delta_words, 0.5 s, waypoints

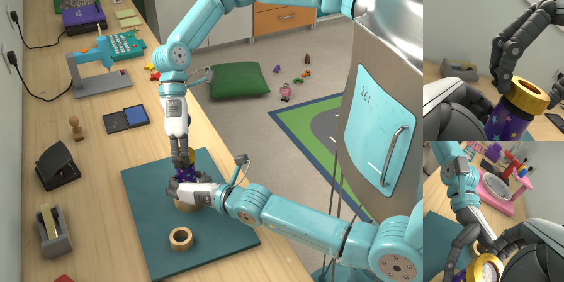R -102 605 713, 1 100 1, -4 1 -100, 47, tips 16 15 124, 24 78 126, 7 78 125. L -100 676 708, -25 38 89, 96 0 27, 40, tips 15 -19 124, 21 -74 125, 4 -74 125. Base. Camera 1536, -4 62 78, 100 6 0

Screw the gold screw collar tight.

R right 1 down 1 cw 33 close 15t500517497i499490499m499490498 L right 1 close 15t501483497i500513497m500507498 B500500500
